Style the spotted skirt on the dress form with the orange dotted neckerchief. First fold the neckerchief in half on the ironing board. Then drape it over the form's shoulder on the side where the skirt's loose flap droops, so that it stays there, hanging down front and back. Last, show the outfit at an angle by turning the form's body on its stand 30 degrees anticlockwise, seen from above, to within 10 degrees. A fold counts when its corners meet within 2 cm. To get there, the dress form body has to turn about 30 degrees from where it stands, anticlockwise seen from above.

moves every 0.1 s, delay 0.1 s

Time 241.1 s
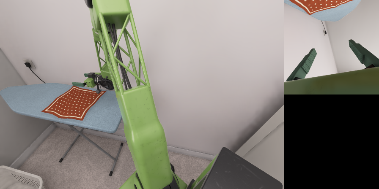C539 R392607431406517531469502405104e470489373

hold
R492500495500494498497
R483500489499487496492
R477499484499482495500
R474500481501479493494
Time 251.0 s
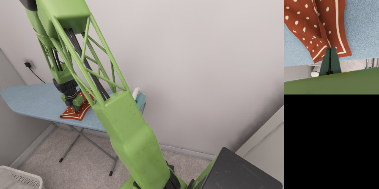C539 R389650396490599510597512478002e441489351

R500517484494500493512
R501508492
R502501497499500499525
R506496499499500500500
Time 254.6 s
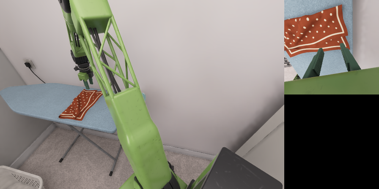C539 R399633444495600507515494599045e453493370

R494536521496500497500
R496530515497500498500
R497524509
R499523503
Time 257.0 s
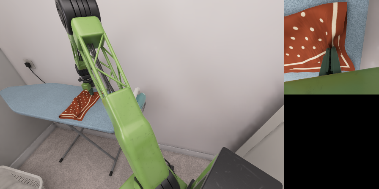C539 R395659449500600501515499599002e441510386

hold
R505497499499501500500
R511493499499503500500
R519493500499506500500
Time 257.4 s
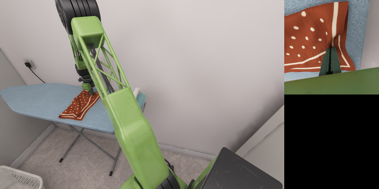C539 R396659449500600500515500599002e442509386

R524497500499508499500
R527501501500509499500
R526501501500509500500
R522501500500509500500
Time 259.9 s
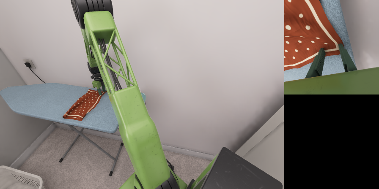C539 R416657453500600500535500594041e453506389

R500483500500500500504
R497470494501499501500
R495463488503498502509
R492461480504496502500
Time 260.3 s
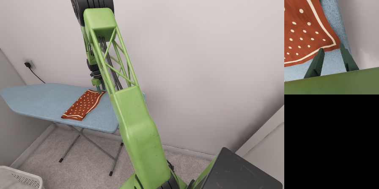C539 R416650453500600500535500594046e455502385

R491464474505494503508
R490466471506494504500
R489465471506494504509
R489465472506494503500
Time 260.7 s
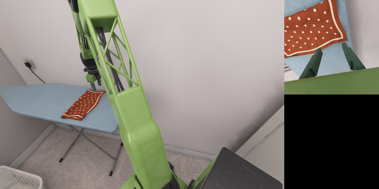C539 R412634442495600508528494596061e460490368

R489466472506494503509
R490466471505494504500
R490468473505494504504
R492474478504495503500
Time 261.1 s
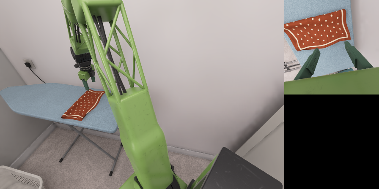C539 R407619430488598516519486597077e466479351

R494482484503496502500
R497491493
hold
hold
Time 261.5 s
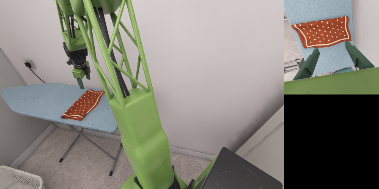C539 R405610423484597520514482597080e470475341

hold
R498507495498508501494
R495515489495516502484
R492522483493524502500
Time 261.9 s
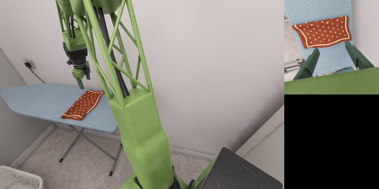C539 R404611422485597520519483597077e469475341

R491525478492530503487
R490527476491533503500
R491528476491534502485
R491527477492534501500
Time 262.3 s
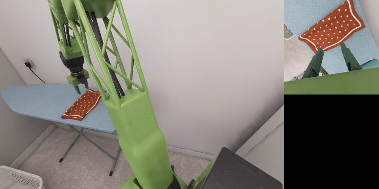C539 R401622413488598514558495582052e463478344

R491525476492534500485
R491525475492535500500
R490526476493535499484
R491526476494534498500
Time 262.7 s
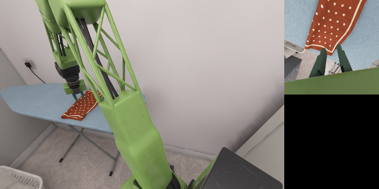C539 R397634403493599507591503542030e454482346

R491528476495534498500
R492529478496531498495
R493529482497525498500
R495528489498517499500
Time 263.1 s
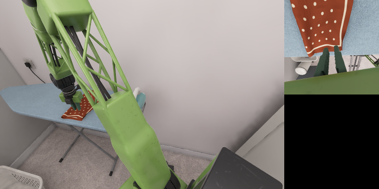C539 R393646393499600502600502493014e443487349

R498526495
R500520499499502500500
R500515500
R499508500
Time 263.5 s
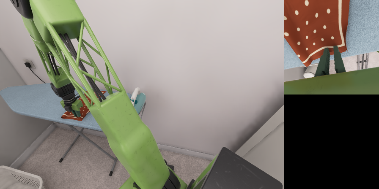C539 R392657390500600500597500478014e436493353

R499504500
R497502500
R495502500
R494502500
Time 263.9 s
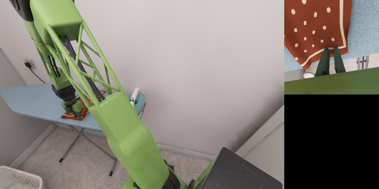C539 R391659390500600500597500478014e434494354

R494502500
R496502499500499499511
R501501499499499496500
R505500499499500495520
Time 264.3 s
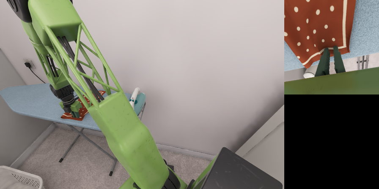C539 R389658390501600500598499478015e433495354

R506501499
R505502499500500500514
R506501499500500501500
R506501499500500501516
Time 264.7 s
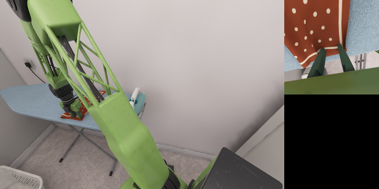C539 R391657389504600499598496478039e434494353

R506501499
R507501499500500500516
R505501499
R505501499
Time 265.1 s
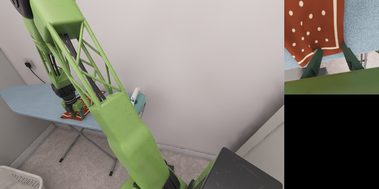C539 R394656389502600499598498478060e436492353

hold
R502496500500500499500
R501486500500500500500
R502474504501493502500
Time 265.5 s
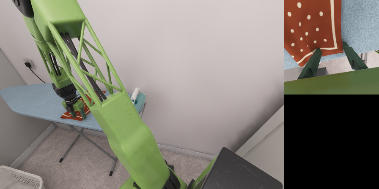C539 R395655388501600499598498478066e438491352

R504466512503482503503
R506466520504473503504
R507470524504468503500
R507474525505466502500
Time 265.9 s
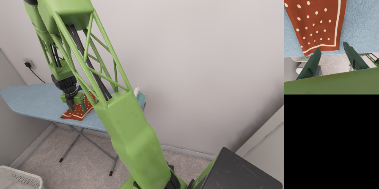C539 R396642393497600503600503502070e448485347

R507474525506466501500
R506474525507465501505
R507475525508465501500
R507475524508466500500
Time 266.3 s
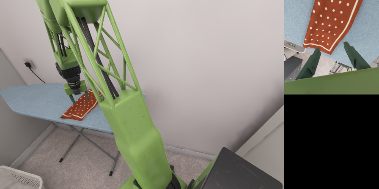C539 R399631404492599508586503551075e457480345

R507474525508466499500
R506473525509466498504
R507472524510466497500
R506475522509470497500
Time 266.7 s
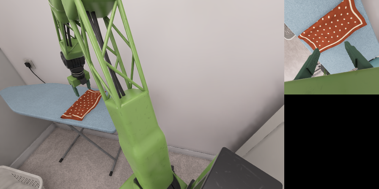C539 R402619415487598515549494587079e465477343

R505480517507478498500
R503488511505486499500
R501495504502494499500
hold
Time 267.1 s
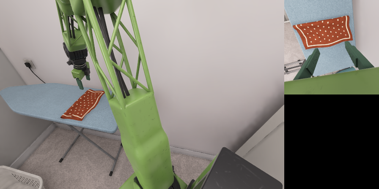C539 R404611422483597520516483597079e470475341

hold
hold
R495508494499500499500
R490516487497500498497
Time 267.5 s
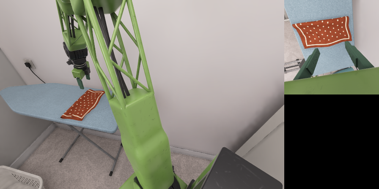C539 R404611422484597520515482597079e470475341

R485525479495500497500
R482531473494500497495
R479534469494499496500
R479535469494500496497
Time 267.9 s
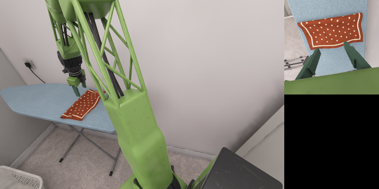C539 R398622412488598513514489598073e463478344

R480534469494500495500
R480535470494500495497
R481536472495500496500
R484535475496500496500
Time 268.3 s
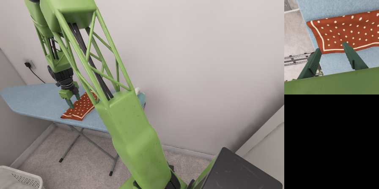C539 R389638399496600505514496599067e449484347

R487530481497500497500
R491525488498500498500
R496522494
R499522498499499500500
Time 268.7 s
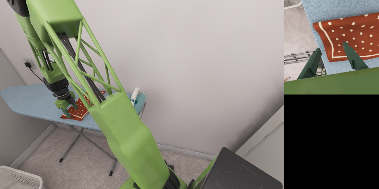C539 R384650392500600501514499599067e436491350

R500516500
R501509500
R500506500
R500505501500501500493
